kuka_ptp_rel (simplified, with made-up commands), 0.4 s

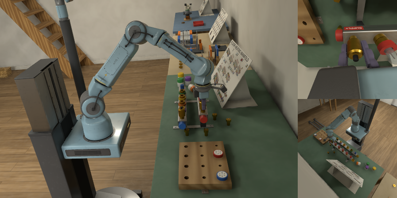R joints -20 36 -33 95 5 65 131, 592 -15 961, 0 0 -100, -18 98 0, 31. Torso joints 488. Base. Camera 536 -1172 1591, -15 89 -44, 99 11 -11

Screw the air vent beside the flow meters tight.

PTP_REL {A1 0.13, A2 0.06, A3 0.01, A4 -0.14, A5 0.08, A6 0.31, A7 0.07}
GRIP(40.8)
